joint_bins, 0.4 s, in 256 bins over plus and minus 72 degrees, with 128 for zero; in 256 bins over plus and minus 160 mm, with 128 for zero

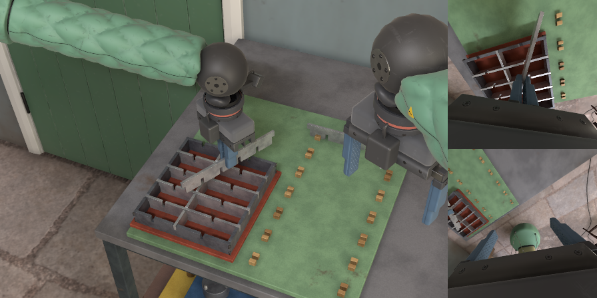R joints 108 40 -90 105 -74 98 -114, 730 -122 1070, 0 0 -100, 0 -100 0, 110. L joints 107 46 -114 104 98 -75 46, 780 236 837, 1 0 -100, -15 -99 0, 5. Torso joints 521. Camera 212 -398 1708, 47 53 -70, 71 -70 -5

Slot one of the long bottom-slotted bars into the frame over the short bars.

128 128 128 128 128 128 128 255 131 142 124 141 124 128 167 0 128
